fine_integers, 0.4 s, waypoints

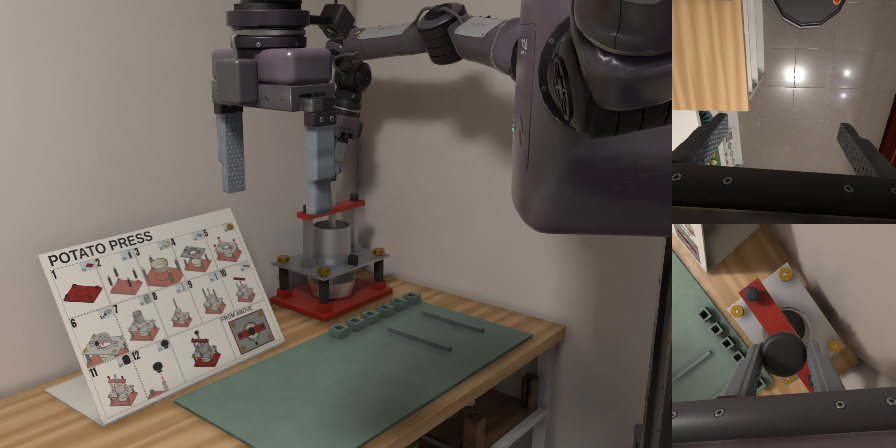R 473 -692 323, 22 10 -97, 41 -91 0, 43. L 377 277 483, 0 0 -100, -78 62 0, 110. Base. Camera 232 876 615, 14 -96 -26, -99 -14 -1
47259,-69199,32254,-29972,-6433,-3715,4299,37670,27707,48259,-13639,28279,-4,11000,0,0,0

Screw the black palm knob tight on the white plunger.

47368,-69137,32111,-30282,-5337,-3756,4004,37760,27740,48215,-13643,28285,-16,11000,12,12,1
